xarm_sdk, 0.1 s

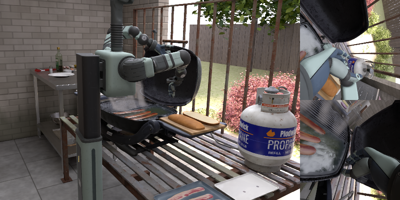R 501 171 354, 0 2 -100, 14 99 2, 26, tips 13 20 104, 17 59 105, 4 58 105, -11 59 102. L 467 117 658, 68 -73 1, -48 -43 77, 39, tips 12 -4 104, 13 -74 105, 6 -37 62, -8 -34 55. Base. Camera -436 -1442 772, 42 88 -24, 90 -43 2
right.set_servo_cartesian([501.4, 171.0, 354.5, 178.7, -0.1, 172.0])
right.set_gripper_position(277)
right.move_thumb(12.5, 19.9, 104.3)
right.move_index(17.3, 59.0, 105.5)
right.move_middle(3.7, 58.4, 105.2)
right.move_ring(-10.7, 59.0, 102.3)
left.set_servo_cartesian([467.2, 117.0, 658.0, 89.1, -39.9, 43.5])
left.set_gripper_position(413)
left.move_thumb(12.4, -3.7, 104.5)
left.move_index(12.7, -74.4, 105.1)
left.move_middle(5.5, -36.7, 62.4)
left.move_ring(-8.0, -33.8, 54.9)
base.move(0.0, 0.0, 0.0)

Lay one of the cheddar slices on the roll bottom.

right.set_servo_cartesian([500.9, 171.1, 354.5, 178.8, -0.1, 172.0])
right.set_gripper_position(278)
right.move_thumb(12.4, 20.1, 104.3)
right.move_index(17.2, 59.0, 105.5)
right.move_middle(3.6, 59.1, 105.3)
right.move_ring(-10.6, 59.6, 102.3)
left.set_servo_cartesian([466.7, 117.2, 658.1, 89.1, -39.9, 43.5])
left.move_thumb(12.1, -3.5, 104.9)
left.move_index(12.6, -74.9, 104.7)
left.move_middle(5.5, -36.7, 61.7)
left.move_ring(-8.0, -33.8, 55.0)
base.move(-13.9, 53.0, 2.0)
